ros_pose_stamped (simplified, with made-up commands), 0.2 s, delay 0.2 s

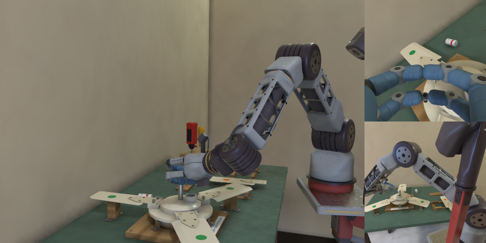R 839 386 979, 71 -59 -39, -70 -64 -31, 0, tips 18 -8 130, 18 5 130, -18 11 130, -18 -12 130. Base. Camera 702 1385 1264, 11 -99 -13, -99 -11 0
pose: {position: {x: 0.8395, y: 0.3857, z: 0.9788}, orientation: {x: 0.723, y: -0.414, z: 0.545, w: 0.097}}
gripper: {position: 0.0000}
thumb: {thumb_x: 0.0183, thumb_y: -0.0081, thumb_z: 0.1299}
index: {index_x: 0.0184, index_y: 0.0048, index_z: 0.1297}
middle: {middle_x: -0.0184, middle_y: 0.0107, middle_z: 0.1299}
ring: {ring_x: -0.0184, ring_y: -0.0118, ring_z: 0.1299}
base: {forward: 0.0000, left: 0.0000, turn_left: 0.000}

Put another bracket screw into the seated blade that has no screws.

pose: {position: {x: 0.8287, y: 0.4019, z: 0.9284}, orientation: {x: 0.772, y: -0.264, z: 0.551, w: 0.174}}
thumb: {thumb_x: 0.0183, thumb_y: -0.0064, thumb_z: 0.1291}
index: {index_x: 0.0184, index_y: 0.0025, index_z: 0.1288}
middle: {middle_x: -0.0184, middle_y: 0.0083, middle_z: 0.1288}
ring: {ring_x: -0.0184, ring_y: -0.0095, ring_z: 0.1288}
